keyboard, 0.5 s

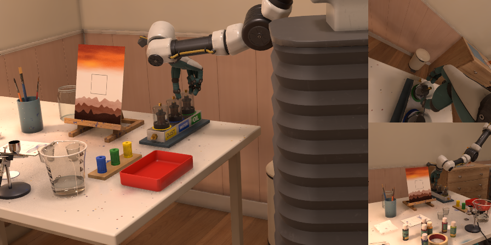R -26 499 1839, -1 100 0, 69 1 73, 48, tips 15 15 124, 24 78 125, 6 79 125, -10 40 66, -22 39 60. Base. Camera 1338, -2 31 95, 100 6 0

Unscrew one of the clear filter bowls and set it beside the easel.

> s1 e1 x7 thumb 0 5 0 index -1 -5 0 middle 0 -5 0
